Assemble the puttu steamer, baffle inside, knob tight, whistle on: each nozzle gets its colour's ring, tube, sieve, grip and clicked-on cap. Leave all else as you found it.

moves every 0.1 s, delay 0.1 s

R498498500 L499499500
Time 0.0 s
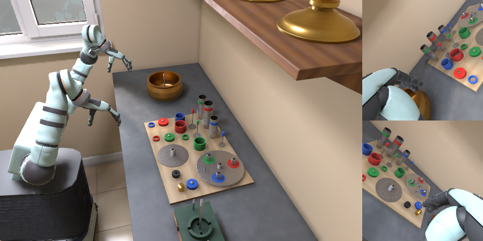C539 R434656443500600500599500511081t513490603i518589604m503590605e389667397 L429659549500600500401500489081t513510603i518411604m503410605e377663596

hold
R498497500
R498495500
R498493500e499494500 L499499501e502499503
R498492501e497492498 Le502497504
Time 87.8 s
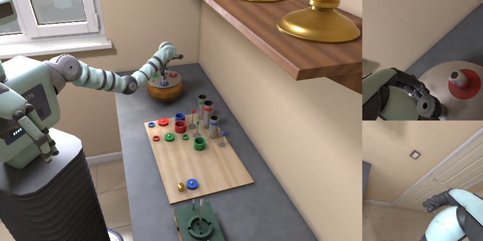C539 R444573327500600500591500458081t513490603i518589604m503590605e366575326 L478693604501600500552500414037t512485605i520436606m505436605e440668529

L499497499500475501500t500495500i500505500m500505500
hold
Lt500496499i500502499m500501500
Lt501489498i499505499m500503499
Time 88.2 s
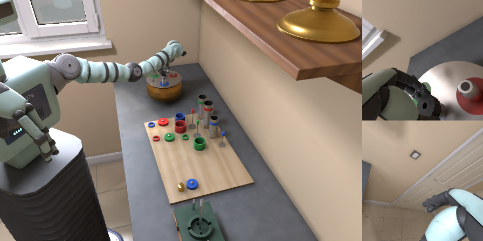C539 R444573327500600500591500458081t513490603i518589604m503590605e365575325 L478693605500600500575500434030t512483605i520440606m505440605e446653532

Lt502483496i499508498m500506498
L498498499500503500500t501484496
L498498499500519500500i499509498m500506498e490529492
L498498499500536500500t501487497i499508498
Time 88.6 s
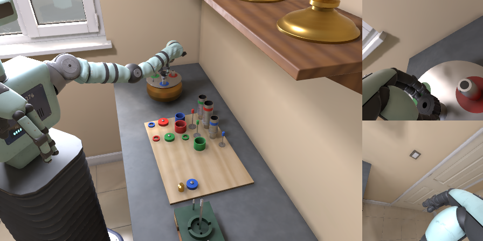C539 R444573327500600500591500458081t513490603i518589604m503590605e365575325 L478693604500600500571500430027t513480604i520441605m505440605e446654532

L498498499500545500500t500489498i499507499m500504499
L497499500500549500500t500490498
L498499500500552500500t500491498i499506499m500503499e461530509
L498499500499554500500t500492499i499505499m500502500
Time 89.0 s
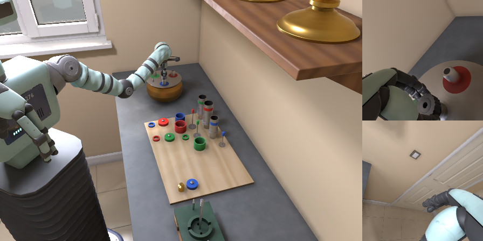C539 R443573327500600500591500458081t513490603i518589604m503590605e365575325 L478693604500600501510501400028t513481605i520440606m505440605e435673529

L498499500499555500500t499494499i499504499m500501500
L498499500499556499500t499495499
L498499500499556499500t499497499i500504499
L498499500499554499500
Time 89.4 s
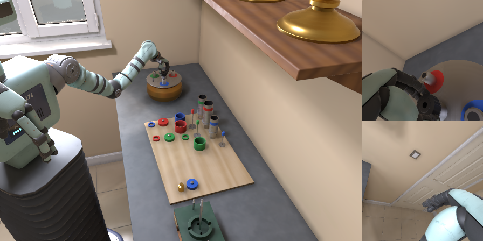C539 R443573327500600500591500458081t513490603i518589604m503590605e366575325 L478693604499600500432500427028t513481605i520440606m505440605e419679536

L498499500499552499500t499495499i500505499
L498499500499551500500t500491498i499507499m500503499
L498498500499548500500t500488498i499508499m500505499
L498498500499542499500t500491498i499506499m500504499
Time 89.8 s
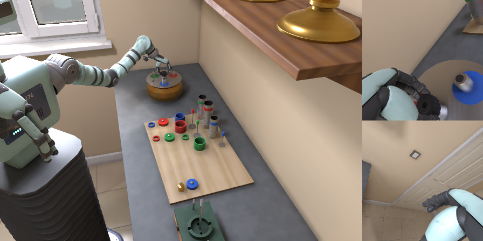C539 R444573327500600500591500458081t513490603i518589604m503590605e366575325 L478693604499600501400499497028t513481604i520440605m505440605e414670547

L498498499499525499500t500497500i500502500m500501500
Lt500501500i500499500m500499500
L499498499500501500500t500502500i500498500m500498500
Lt500502500i500498500m500498500
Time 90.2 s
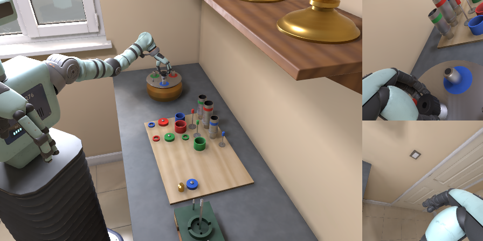C539 R444573327500600500591500458081t513490603i518589604m503590605e366575325 L478693604500600500404500527030t512482605i520439606m505439605e418658553

Lt500503500i500497500m500497500
hold
Lm500499500
L499498500500497500500
L498498500500482500500
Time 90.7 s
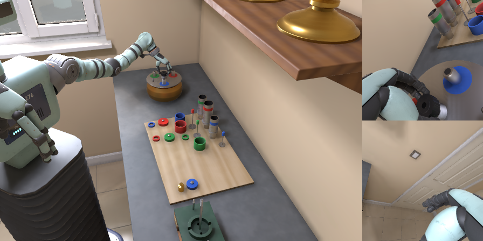C539 R444573327500600500591500458081t513490603i518589604m503590605e366575325 L478693604500600500404500527036t512485605i520436606m505436605e418658553

L498498499500464500500e487538484
L498498499500455500500
L499498499500451500500
L499498498500449500500e503526477
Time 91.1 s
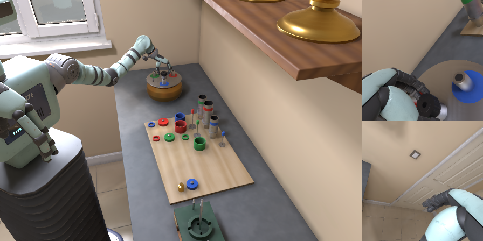C539 R443573327500600500591500458081t513490603i518589604m503590605e366575325 L478693605500600500402500481036t512485605i520436606m505436605e413670547

L499498499500447500500
L500499499500445500500
L500498499501444500500
L499498499501444500500
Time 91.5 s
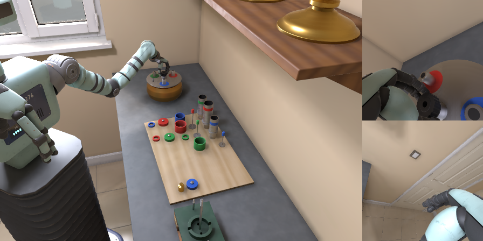C539 R444573327500600500591500458081t513490603i518589604m503590605e366575326 L478693604500600499446499416036t512485605i520436606m505436605e418679537

L499498500500445501500
L499498500500447501500
L499498499500450501500
L499498499500453501500
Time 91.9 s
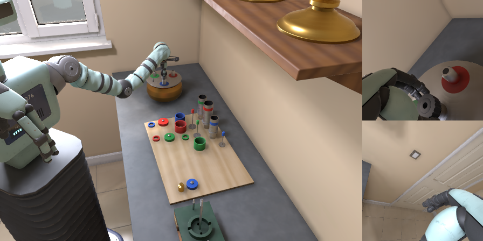C539 R444573327500600500591500458081t513490603i518589604m503590605e366575326 L478693604501600500526500403036t512485605i520436606m505436605e435672529

L499498499500458501500t500496500i500504500m500503500
L498498499500475501500t501497500i500503500m500501500
Lt501490498i499506499m500504499
L498497499500499500500t500499500i500503500m500503500
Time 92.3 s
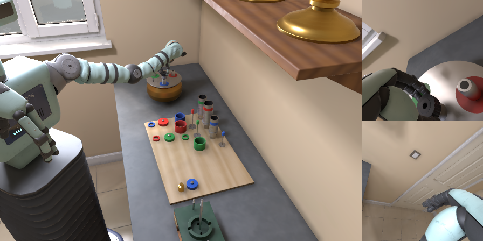C539 R444573327500600500591500458081t513490603i518589604m503590605e366575326 L478693604500600500575500433032t512483605i520438606m505438605e446654532

Lt500493499i499504499
Lt501486497i499508498m500505499
L499498499500503500500t502480494i499511497m500508497
L498498499500519500500t502482495i499509498m500507497e490528493
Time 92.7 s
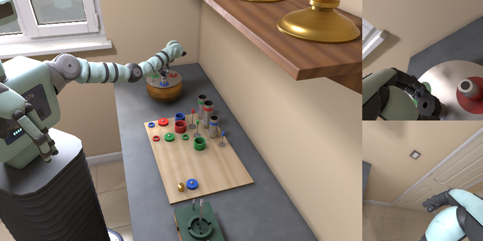C539 R444573327500600500591500458081t513490603i518589604m503590605e366575325 L478693604500600500575500434028t513481604i520441605m505440605e446654532

L498498499500536499500t501484496m500507498
L498498499500545500500t500485496m500506498
L498498500500549500500t500487497i499508498m500505499
L498499500500552500500t500488498i499507499m500504499e461530509
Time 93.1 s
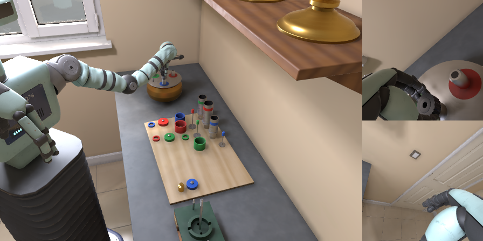C539 R444573327500600500591500458081t513490603i518589604m503590605e366575325 L478693604500600500538500408027t513480604i520441605m505441605e438669529

L498499500500554500500t500489498
L498499500499555500500t500490498
L498499500499556500500t500491498i500506499m500503499
L499499500499556499500t499493499i500505499m500502500
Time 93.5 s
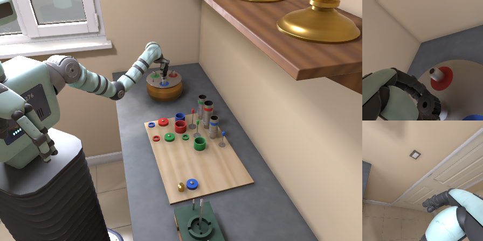C539 R443573327500600500591500458081t513490603i518589604m503590605e366575326 L478693604499600500459500409028t513480604i520440606m505440605e422679534

L498499500499554499500t499495499
L498499500499553499500i500504499m500501500
L499499500499551500500t500496499
L499499500499548500500
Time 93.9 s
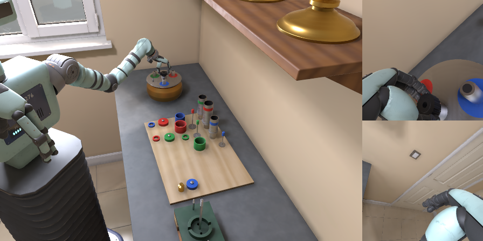C539 R443573327500600500591500458081t513490603i518589604m503590605e366575326 L478693604500600501405500469028t513481604i520440606m505440605e413673545

L498498499499542499500t500494499i499504499m500502499
L498498499499525499500t500491498i499506499m500504499
Lt500489498i499507499
L498497499500501500500t501487497m500505498
